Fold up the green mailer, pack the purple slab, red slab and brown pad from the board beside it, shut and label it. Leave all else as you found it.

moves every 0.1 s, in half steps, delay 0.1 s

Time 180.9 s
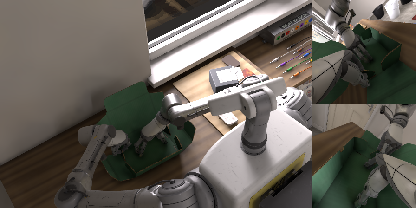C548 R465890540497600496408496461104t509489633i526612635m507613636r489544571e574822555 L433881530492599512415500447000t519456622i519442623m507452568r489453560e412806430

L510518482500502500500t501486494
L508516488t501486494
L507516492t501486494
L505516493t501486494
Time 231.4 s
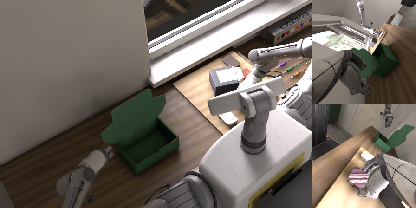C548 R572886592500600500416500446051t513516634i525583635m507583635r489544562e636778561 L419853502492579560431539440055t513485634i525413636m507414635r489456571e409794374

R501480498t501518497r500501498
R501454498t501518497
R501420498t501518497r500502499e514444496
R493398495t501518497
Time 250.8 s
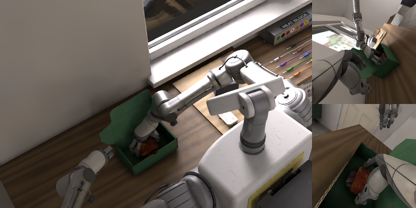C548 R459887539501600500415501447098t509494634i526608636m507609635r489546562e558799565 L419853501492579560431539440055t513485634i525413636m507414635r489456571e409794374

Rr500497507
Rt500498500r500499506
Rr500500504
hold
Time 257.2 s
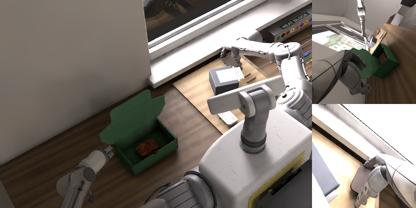C548 R562886663500600500444501583104t509490633i526612635m507612635r489543571e604796569 L419853501492579560431539440055t513485634i525413636m507414635r489456571e409794374

hold
R499494496
hold
hold
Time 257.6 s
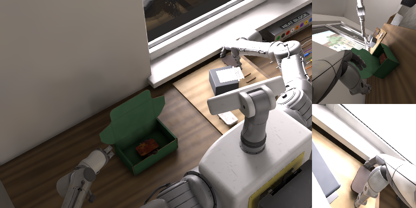C548 R561886663500600500444501583104t509490633i526612635m507612635r489543571e604795569 L419853501492579560431539440055t513485634i525413636m507414635r489456571e409794374

Rt501505501i500495501m499497500
Rt501509501i500491501m499493500
Rt502511500i500489500m500490500
Rt502510500i500489500m500489500
Rt500499500i500502500m500490500
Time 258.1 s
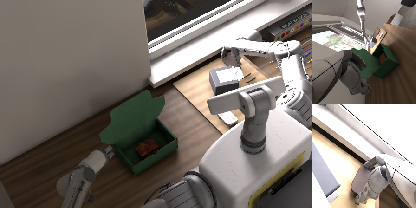C548 R561886663500600500444501583087t510499634i526602635m507604635r489543571e604795569 L419853501492579560431539440055t513485634i525413636m507414635r489456571e409794374

Rt500503501i499500500m500501500r500500499
Rt500510501i499498500m500501500r500500497
Rt501515502i499495501m500499500
Rt500511501m500496500r500500497
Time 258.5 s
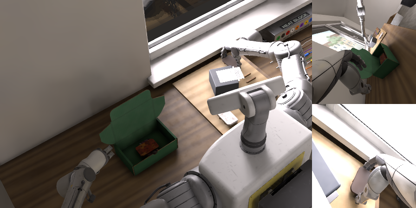C548 R561886662500600500444501583086t510500634i526603635m507603635r489543569e604795569 L419853501492579560431539440055t513485634i525413636m507414635r489456571e409794374

Rt500511501i500492501m500493500r500500497
Rt500510500r500500497
Rt500510500r500500497
Rt500511501r500501497
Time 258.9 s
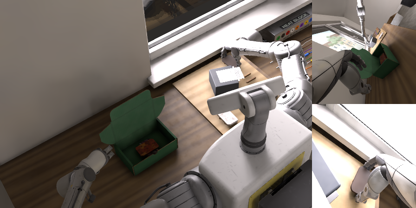C548 R561886663500600500444501583085t510500634i526602636m507602635r489543566e604795569 L419853501492579560431539440055t513485634i525413636m507414635r489456571e409794374

R501490496t500512501i499494501m500495500r500501497
R504478495t500512501r500501497
R506452496502500501500t500512501r500501498
R503418497t500512501i500494500r500501498
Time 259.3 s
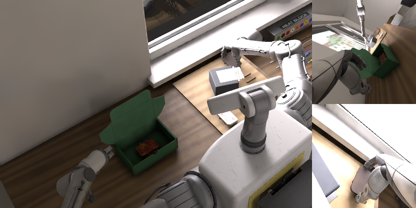C548 R562884662500600500444500583085t510500634i526601636m507602635r489545562e608791569 L419853502492579560431539440055t513485634i525413636m507414635r489456571e409794374

R499394491t500512501r500502499
R491388482499496502500t500512501
R482408460499490502500t500512501
R467442431500480500500t500512501
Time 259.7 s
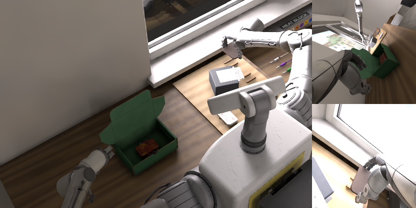C548 R561863661500600501443499582085t510500634i526601635m507602635r489547561e619777569 L419853501492579560431539440055t513485634i525413636m507414635r489456571e409794374

R453474409498474499500t500512501e535466491
R449492399497470501500t500512501
R449498399497470501500t500512501
R449500397497470501500t500512501
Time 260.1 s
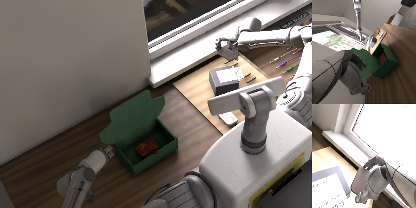C548 R552858642500600501428499570085t510500634i526601635m507602635r489547561e628772566 L419853502492579560431539440055t513485634i525413636m507414635r489456571e409794374

R449502397497470501500t500512501
R449502397499468502500t500512501
R449500397500468500500t500512501
R449502397498470499500t500512501
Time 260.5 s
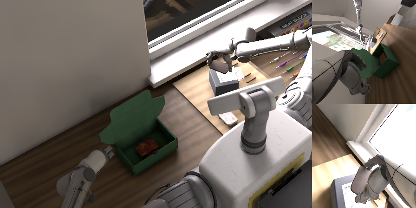C548 R541858622500600501415499553085t510500634i526601635m507602635r489547561e631772565 L419853501492579560431539440055t513485634i525413636m507414635r489456571e409794374

R449502399497470501500t500512501
R449502399497470501500t500512501e487502506
R449500399498470499500t500512501
R449500399500470500500t500512501
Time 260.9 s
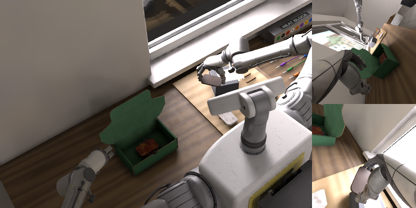C548 R530859601500600500406500534085t510500634i526601635m507602635r489547561e630772565 L419853501492579560431539440055t513485634i525413636m507414635r489456571e409794374

R446502400499470502500t500512501
R440502407497470501500t500512501
R430502416498468499500t500512501
R420504425498468499500t500512501
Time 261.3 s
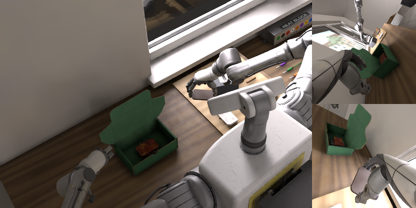C548 R518859581500600500401500512085t510500634i526601635m507602635r489547561e623777568 L419853501492579560431539440055t513485634i525413636m507414635r489456571e409794374

R414504431500470500500t500512501
R411504433500472500500t500512501e414518523
R411502435499472502500t500512501
R412504437499470502500t500512501
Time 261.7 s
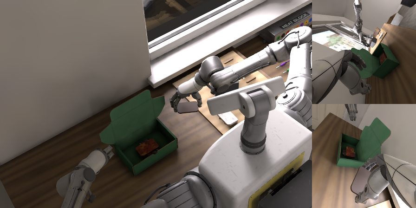C548 R500860567500600500400500490085t510500634i526601635m507602635r489547561e605781572 L419853501492579560431539439055t513485634i525413636m507414635r489456571e409794374

R413504435500470500500t501512501
R413504435500470500500t501512501
R411504435499472502500t501512501i499494501
R413504435499472502500t501512501m499495500
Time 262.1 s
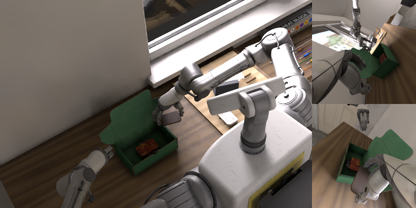C548 R481862554500600500405500469085t510500634i526601635m507602635r489547561e584784574 L419853501492579560431539439055t513485634i525413636m507414635r489456571e409794374

R414508438500472500500
R418518439500472500500
R434542451499478502500t501512501e407522476
R463574472501488503500t501512501m500495500
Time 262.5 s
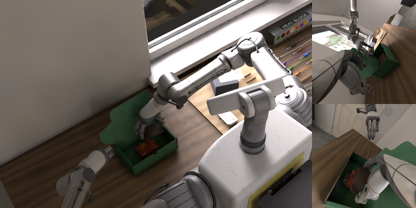C548 R462866541501600499413500450085t510500634i525602636m506602635r489547561e563786570 L419853501492579560431539440055t513485634i525413636m507414635r489456571e409794374

R489584490501494503500t500512501
R503568499t500512501
R504544501t500512501
R503528499t500512501
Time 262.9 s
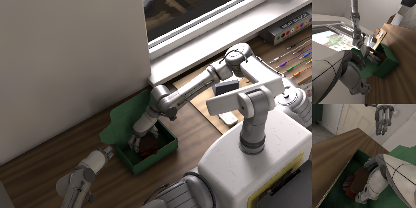C548 R459881539500600499416500446085t510500634i525602636m507602635r489547561e558795566 L419853501492579560431539440055t513485634i525413636m507414635r489456571e409794374

R504518499t500512501
R504510499t500512501
Rt500512501
Rt500512501
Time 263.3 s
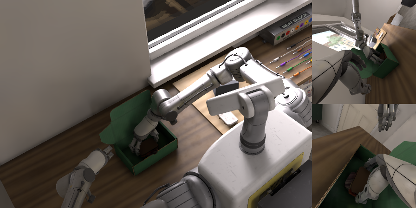C548 R459885539500600500416500446086t510500634i525602636m507602635r489547561e558797565 L419853501492579560431539440055t513485634i525413636m507414635r489456571e409794374

Rt500512501
Rt500512501
Rt500512501
Rt500512501
Rt500512501
R504500501t500512501
R506500502t500512501
Rt500512501
Rt500512501
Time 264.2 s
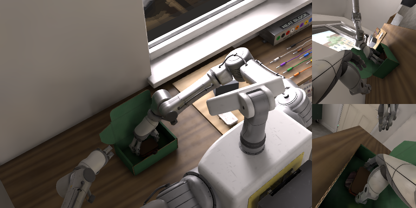C548 R459885539500600500416500446085t510500634i525602636m507602635r489547561e559797566 L419853501492579560431539440055t513485634i525413636m507414635r489456571e409794374

Rt500512501
Rt500510501i500495501m500496500
Rt500504500i500498500m500498500
Rt500499500i500501500m500501500
hold
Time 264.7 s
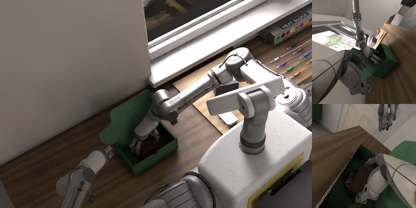C548 R459885539500600500416499446087t510499634i526602636m507603635r489547561e559797566 L419853501492579560431539440055t513485634i525413636m507414635r489456571e409794374

Rt500499500i500501500m500501500
Ri500501500m500501500
Rt500498500i500503500m500503500
Rt499495500i500505500m500506500r500499503
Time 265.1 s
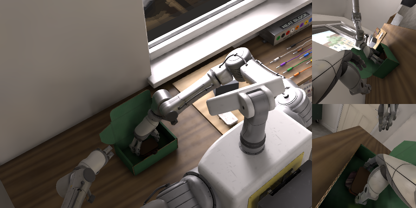C548 R459885539500600500416499446091t510498634i526605636m507605635r489547561e559797566 L419853501492579560431539440055t513485634i525413636m507414635r489456571e409794374

Ri500504500m500505500r500498506
Ri500503500r500497507
Ri500501500r500498506
Rr500499504
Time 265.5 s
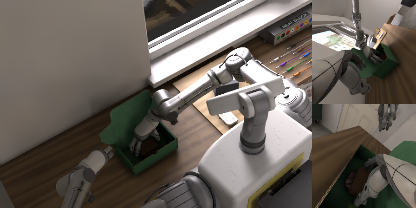C548 R459885539500600500416499446100t509493634i526610636m507609635r489544568e559797566 L419853501492579560431539440055t513485634i525413636m507414635r489456571e409794374

R503492499r500500503
R503460499
R504424499
R518410509502502505500e531446526
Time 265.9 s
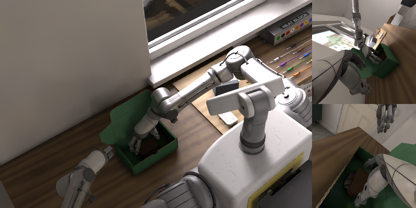C548 R459877539499600500415499447100t509493634i526609636m507609635r489544571e560793568 L419853501492579560431539440055t513485634i525413636m507414635r489456571e409794374

R536414517504504512500
R560434529508504520500
R578456538510504525500
R589472542511506529500
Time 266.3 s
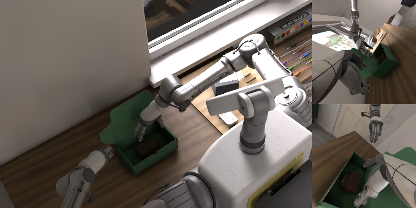C548 R469863545487599506415492449100t509493634i526609636m507610635r489544571e579787573 L419853501492579560431539440055t513485634i525413636m507414635r489456571e409794374

R590478545511506529500
R592480545511506529500
R590482545512506532500
R590484545512506532500
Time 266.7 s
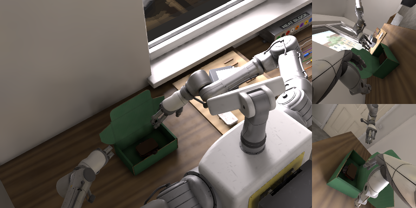C548 R487858555466593515416477451100t509493634i526609636m507610635r489544571e608792569 L419853501492579560431539440055t513485634i525413636m507414635r489456571e409794374

R590484545512506532500
R590482545513506530500
R587484543513506530500
R558490529508504520500
